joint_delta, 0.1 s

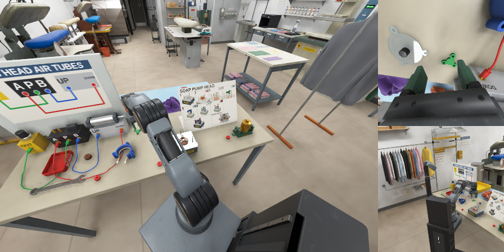R joints 11 47 68 -1 63 -4, 630 -117 88, 3 -3 -100, 12 99 -2, 67. Torso joints 495. Base. Head -48 45. Camera -5 106 665, 47 -52 -71, -74 -67 0

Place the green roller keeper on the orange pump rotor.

R489592379512547486500 B500500500 E501500
